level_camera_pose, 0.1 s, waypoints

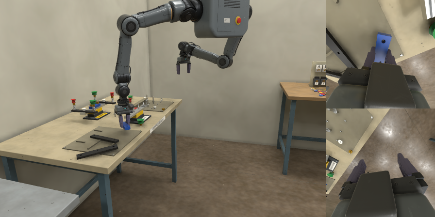R 160 273 1991, 0 100 0, 83 0 55, 94. L -243 492 1371, -1 100 0, 88 1 47, 31. Base. Camera 544, -1 28 96, 100 3 0
R540568748500600500583500555094 L439623593499600500588501547031 B500500500

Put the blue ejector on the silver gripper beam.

L441615602499600500597501525018
